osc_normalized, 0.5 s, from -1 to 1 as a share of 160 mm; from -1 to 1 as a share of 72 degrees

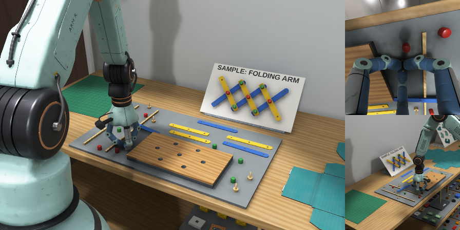R 383 111 20, -1 0 -100, 64 77 -1, 6, tips 0 -11 133, 9 5 133, -10 6 133. Base. Camera -335 -472 618, 76 44 -47, 49 -87 -1

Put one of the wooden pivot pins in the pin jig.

[0.000, 0.000, 0.000, 0.000, 0.000, 0.000, 1.00, 0.000, 0.024, -0.014, -0.034, -0.018, -0.023, 0.035, -0.021, -0.024, 0.000, 0.000, 0.000]
